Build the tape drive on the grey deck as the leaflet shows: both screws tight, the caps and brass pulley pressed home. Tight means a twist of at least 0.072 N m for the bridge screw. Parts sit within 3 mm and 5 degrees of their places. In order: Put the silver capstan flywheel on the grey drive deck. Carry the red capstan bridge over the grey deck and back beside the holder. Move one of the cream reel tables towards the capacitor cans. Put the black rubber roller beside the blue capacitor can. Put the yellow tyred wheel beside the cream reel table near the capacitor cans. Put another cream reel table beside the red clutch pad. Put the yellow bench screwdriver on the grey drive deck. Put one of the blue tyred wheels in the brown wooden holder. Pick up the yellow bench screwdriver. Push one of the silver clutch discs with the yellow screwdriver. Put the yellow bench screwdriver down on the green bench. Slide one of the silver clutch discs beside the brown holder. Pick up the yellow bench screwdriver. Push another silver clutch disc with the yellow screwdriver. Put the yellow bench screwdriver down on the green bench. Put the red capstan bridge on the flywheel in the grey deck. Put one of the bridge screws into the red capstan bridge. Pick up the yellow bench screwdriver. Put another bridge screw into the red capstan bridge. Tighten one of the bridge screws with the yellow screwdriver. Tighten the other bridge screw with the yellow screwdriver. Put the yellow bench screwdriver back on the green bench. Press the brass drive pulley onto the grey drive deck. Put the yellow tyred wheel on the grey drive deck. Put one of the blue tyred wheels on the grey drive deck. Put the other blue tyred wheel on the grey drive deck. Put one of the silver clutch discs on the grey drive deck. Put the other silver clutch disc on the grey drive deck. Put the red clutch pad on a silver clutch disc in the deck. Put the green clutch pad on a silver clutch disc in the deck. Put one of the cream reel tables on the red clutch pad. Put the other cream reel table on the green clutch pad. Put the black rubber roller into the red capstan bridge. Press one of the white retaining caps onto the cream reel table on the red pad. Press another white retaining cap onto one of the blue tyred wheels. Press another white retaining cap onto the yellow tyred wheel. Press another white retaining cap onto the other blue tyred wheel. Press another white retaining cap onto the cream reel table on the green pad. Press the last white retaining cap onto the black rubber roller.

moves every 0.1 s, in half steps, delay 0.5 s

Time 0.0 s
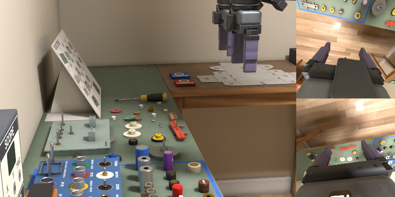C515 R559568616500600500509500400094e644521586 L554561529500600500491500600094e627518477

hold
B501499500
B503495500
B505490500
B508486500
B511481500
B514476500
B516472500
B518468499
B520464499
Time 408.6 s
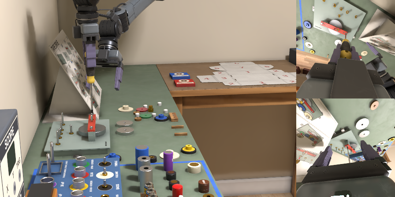C515 R460603646488584447597499478090e507526749 L454577620501600501471500596032e494473569

L502512499499616503500e490494502
L502512499499616503500
L502512499498616501500
L502512499496618501500
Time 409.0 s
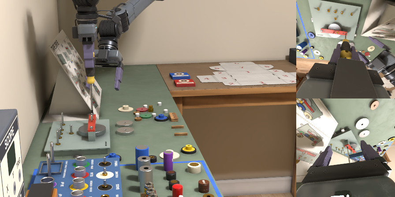C515 R460603646488584447597499478090e507526749 L453578620501600500507500600032e492472569

L502512499499618503500
L501512497499616503500e488488502
L500512500499616503500
L500512500497618503500
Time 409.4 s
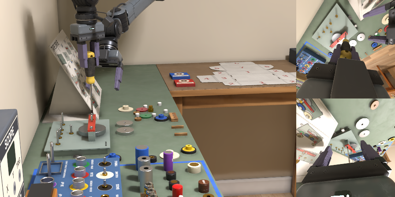C515 R459603646488584447597499478090e507526749 L453578620501600501581499558032e490469569

L500512500499616503500
L500512500499616503500
L501512502499616503500e488488502
L503512501499616503500e486486503
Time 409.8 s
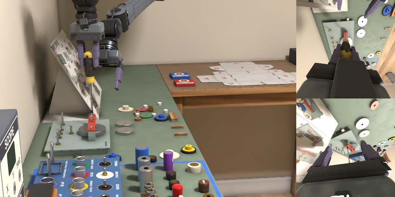C515 R460603646488584447597499478090e507526749 L453578620501600500596499474032e488467569

L503512501501618502500e487490505
L503512501501618502500e489492504
L503512501501616502500e489492504
L503512501501616502500e487490505
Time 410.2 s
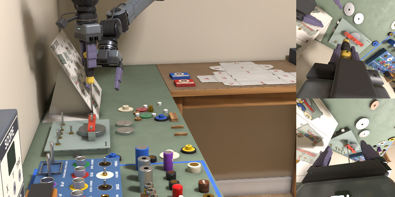C515 R460603646488584447597499478090e507526749 L453578620500600500530500405032e485464570

L504512500501616502500e486490508
L504512500499610503500e497502503
L504512500498570501500e504514500
L502512499498526501500e504510499
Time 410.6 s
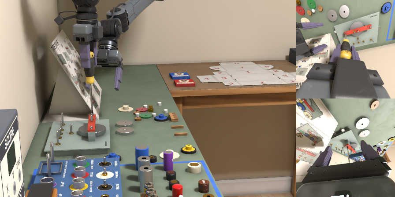C515 R459603645488584447597499478090e507526749 L453578620500600501445501417032e483460571

Le500504500
L501500502500500500500
hold
hold
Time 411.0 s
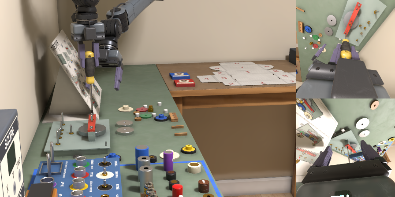C515 R459603646488584447597499478090e507526749 L453578620500600501402500482032e482460571

L500500500
hold
hold
L502502499500510500500
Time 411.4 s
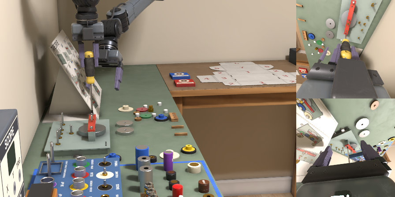C515 R460603646488584447597499478090e507526749 L453578620500600501401500486032e482460571

L503504497500526500500
L503504497500536500500
L503504497500538500500
L502504499500530500500
hold
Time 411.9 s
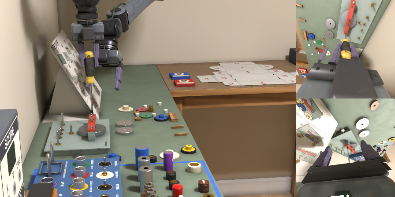C515 R460603646488584447597499478090e507526749 L453578620500600501401500486032e482460571

L502504499498508501500
hold
hold
L502500499500502500500
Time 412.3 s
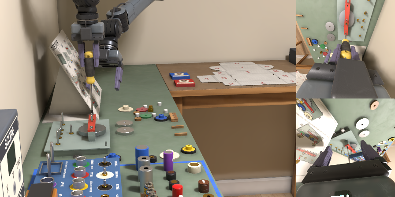C515 R460603646488584447597499478090e507526749 L453578620500600502400500506031e482459571

L500492500
L500470500501498497500
L499442498501496497500
L499448492500472500500
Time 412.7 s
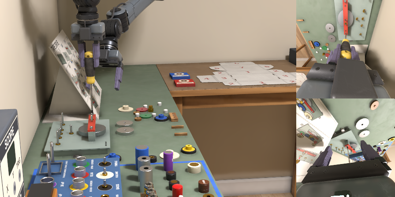C515 R460603646488584447597499478090e507526749 L454578620500600502401500512031e482459571

L501478487500436500500
L502496482500408500500
L502500476500396500500e524502489
L503500473500392500500e519500493
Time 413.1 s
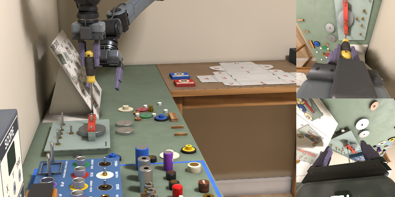C515 R460603646488584447597499478090e507526749 L454576620500600502401500511031e483458570

L502500476500390500500
L502500476500388500500
L503500475499388498500
L503500475500390500500
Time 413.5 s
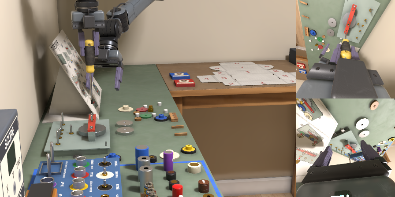C515 R460603646488584447597499478090e507526749 L454569617499600502409500458031e490455566

L502502476500390500500
L502502476500388500500e511498496
L502500476500388500500
L501500474500390500500
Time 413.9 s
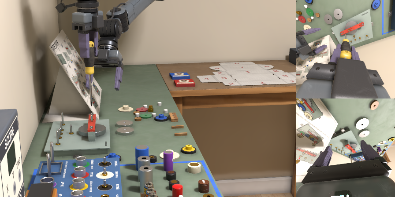C515 R460603646488584447597499478090e507526749 L454569611498600501471500404031e494456564

L503500475499390498500
L503500475500388500500
L503500475500390500500
L503500475500390500500e511496496
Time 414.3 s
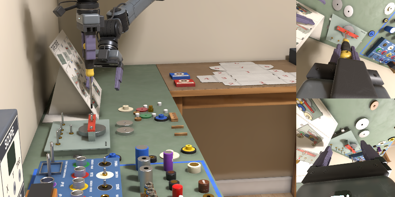C515 R460603646488584447597499478090e507526749 L455569606498600499554500416031e498456562

L502500476500388500500e509496496
L502500476500388500500e511496496
L504500477500390500500
L502500476500390500500
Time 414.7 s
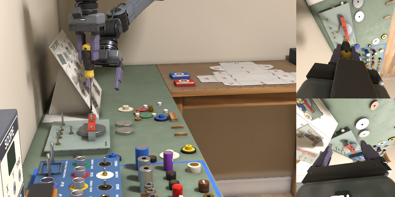C515 R460603646488584447597499478090e507526749 L455569601499600498597500475031e501457562

L502502476500390500500
L502500478500392500500
L503500480500398500500
L501500480500410500500
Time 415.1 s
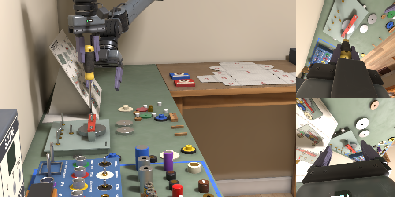C515 R460603646488584447597499478090e507526749 L456569595501600499576500565031e504456560

L502500482500424500500
L500508487501442502500
L502522493500462500500
L501528497500480500500e491508504
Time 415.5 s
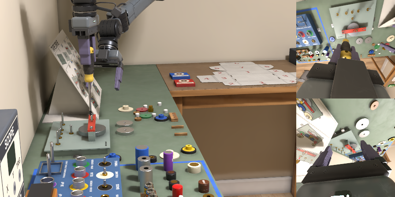C515 R460603646488584447597499478090e507526749 L456569590502600500503500600031e508457560

L500524500500492500500e486502503
L499514498e494504502
L499506498e496502501
hold
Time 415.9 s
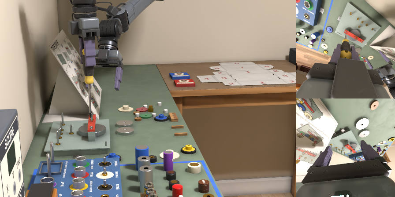C515 R460603646488584447597499478090e507526749 L457570586501600501456500590031e509457559

L498498501
hold
L500500500
L498502501
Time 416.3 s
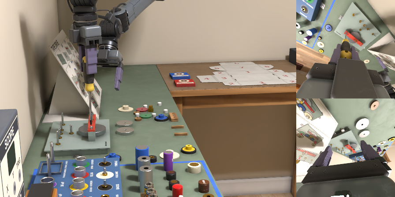C515 R460603646488584447597499478090e507526749 L456575586501600501447500585031e507459560

L498504501500502500500
L500506500500504500500
L500508500500534500500
L500508500500576500500
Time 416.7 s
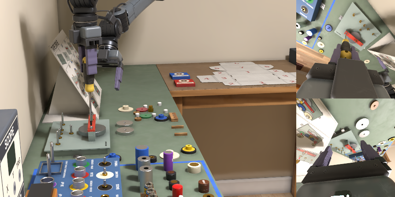C515 R460603646488584447597499478090e507526749 L457576586501600501447500585031e507458560

L499508498498602501500
L501508497499612503500
L501508497499616503500
L499508498499616503500
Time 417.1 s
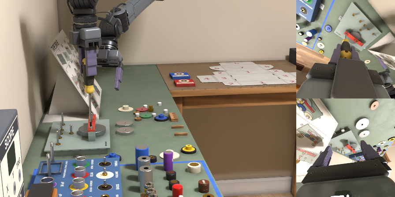C515 R460603646488584447597499478090e507526749 L457577586501600501452500588031e506459560

L499508498499616503500e492494501
L499508498499616503500
L500508500499616503500
L498508501499616503500
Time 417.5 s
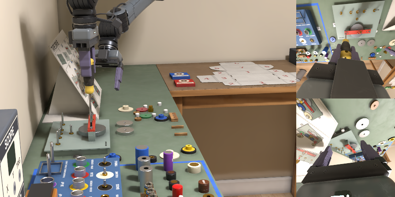C515 R460603646488584447597499478090e507526749 L457577586502600500538499593031e506459561

L500508500499616503500
L500508500499616503500e494492500
L500508500499618503500
L501508502499616503500
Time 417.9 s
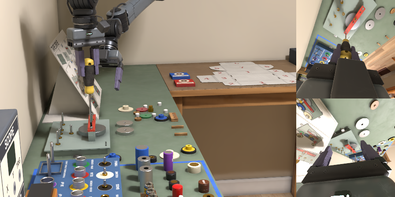C515 R460603646488584447597499478090e507526749 L456577586501600500596499529031e504457561

L501508502499616503500
L501508502499616503500
L500508500500616500500
L500508500500616500500e488494502
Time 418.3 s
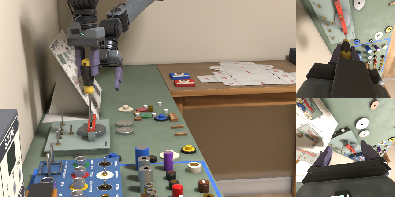C515 R460603646488584447597499478090e507526749 L456577586500600500589500454031e504456561

L503508501499616503500e490492502
L503508501499616503500e496500501
L503508501498616501500e498502501
L502508499498616501500e496502501
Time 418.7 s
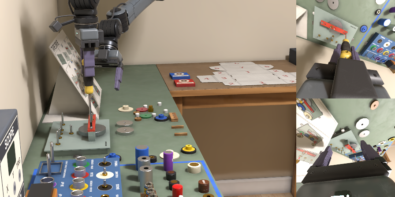C515 R460603646488584447597499478090e507526749 L456577586499600500509500400031e503455561

L502508499500586500500e496502501
L502508499500538500500e496502501
Le496502501
hold
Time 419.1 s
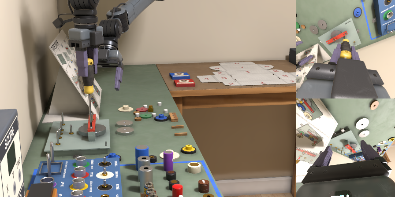C515 R460603646488584447597499478090e507526749 L456577586500600501437501423031e502454561

hold
L502504499
L502496499
L503492501498470501500
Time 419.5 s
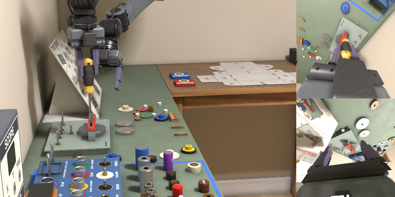C515 R459603646488584447597499478090e507526749 L456577586500600502407501463031e502454561

L499494503498422501500
L498498501500392500500
L497500499500386500500
L499500498500386500500e502502499
L499500498500384500500
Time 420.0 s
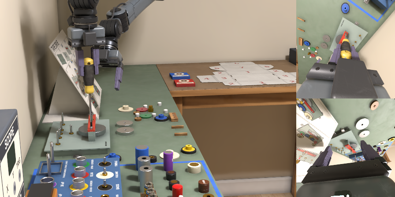C515 R460603646488584447597499478090e507526749 L456576586500600501411500454031e503454560

L497498499500384500500
L499500498500384500500
L501500497498384501500
L501500497500386500500e500500500
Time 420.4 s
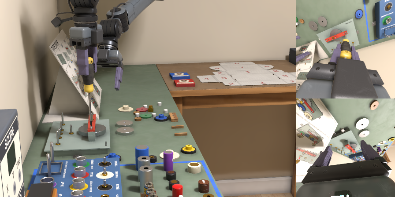C515 R460603646488584447597499478090e507526749 L456576586499600500465500406031e504455560

L500500500500386500500
L499500498500384500500
L502500499500384500500
L504500499500386500500
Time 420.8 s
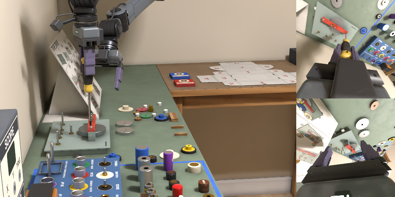C515 R460603646488584447597499478090e507526749 L456576586499600499561500420031e505456560

L502500499500386500500
L502500499500384500500
L501498502500384500500e498500501
L501500502500386500500
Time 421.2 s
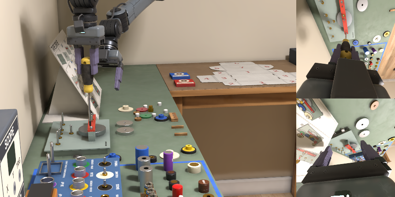C515 R460603646488584447597499478090e507526749 L456576586500600499600500497031e505457560

L499500503500386500500
L503500501502384499500
L501498502500384500500
L501500502500384500500
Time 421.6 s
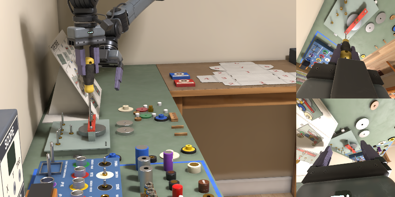C515 R460603646488584447597499478090e507526749 L457576586501600499573500568031e506458560

L499500503501416502500e502498499
L500500500500464500500
L497498499500492500500
L500500500
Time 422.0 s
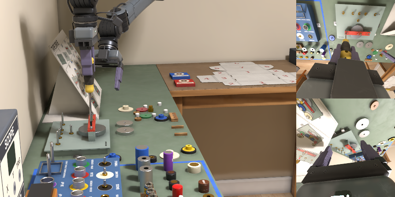C515 R460603646488584447597499478090e507526749 L457576586501600500494500600031e507459560

hold
L500502500500502500500
L500504500500504500500
L500506500500534500500
